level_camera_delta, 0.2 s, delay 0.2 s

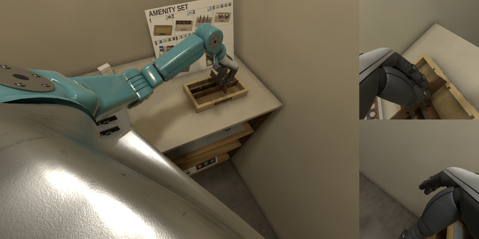R 305 738 -205, 0 100 -1, 93 0 36, 96, tips 15 -12 123, 21 106 124, 4 106 125. L 182 474 476, -5 100 -7, -94 -7 -34, 0, tips 15 -38 124, 23 -53 125, 6 -52 125. Base. Head 40 58. Camera 1419, 0 85 53, 100 0 0

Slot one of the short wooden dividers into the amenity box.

R500500500t500500500 L550510525501494500501t502483494i498509496m500509496 B500500500 E499500
